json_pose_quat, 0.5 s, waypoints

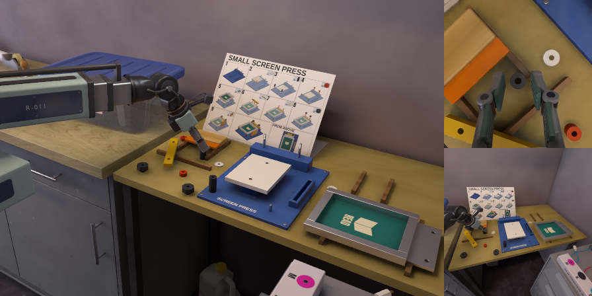R 611 -312 52, 40 -33 -86, -64 -77 0, 34. Base. Camera -399 -952 644, 78 44 -45, 51 -86 4
{"arm": {"position": [0.611, -0.312, 0.052], "rotation": [0.090, 0.906, -0.327, 0.253], "gripper": 0.034}, "base": [0.000, 0.000, 0.000]}

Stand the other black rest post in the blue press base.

{"arm": {"position": [0.611, -0.312, 0.039]}}
